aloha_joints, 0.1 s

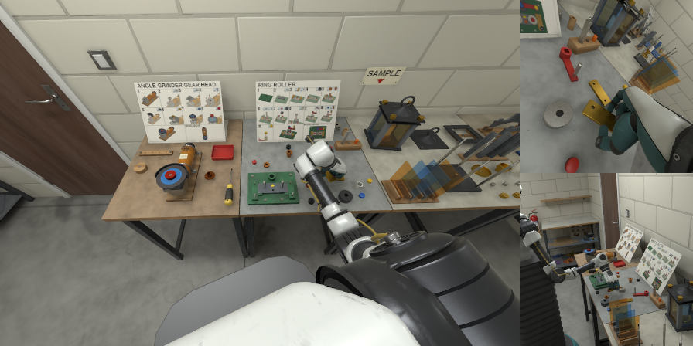R joints 10 24 87 -14 -96 87, 401 -494 54, 0 0 -100, -4 -100 0, 16, tips 17 25 107, 17 67 108, 6 45 63, -10 43 56, -22 42 51. Torso joints 456. Base. Head -22 52. Camera 61 -33 701, 57 -23 -79, -38 -93 0
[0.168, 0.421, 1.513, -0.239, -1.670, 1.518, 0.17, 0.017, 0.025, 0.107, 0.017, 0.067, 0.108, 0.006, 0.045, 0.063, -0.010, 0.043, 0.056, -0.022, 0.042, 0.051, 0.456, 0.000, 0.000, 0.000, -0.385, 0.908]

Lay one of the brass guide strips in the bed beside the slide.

[0.200, 0.412, 1.461, -0.246, -1.649, 1.508, 0.01, 0.018, 0.035, 0.102, 0.019, 0.055, 0.102, 0.006, 0.045, 0.062, -0.010, 0.043, 0.056, -0.021, 0.041, 0.052, 0.456, -0.022, 0.007, 0.000, -0.385, 0.908]
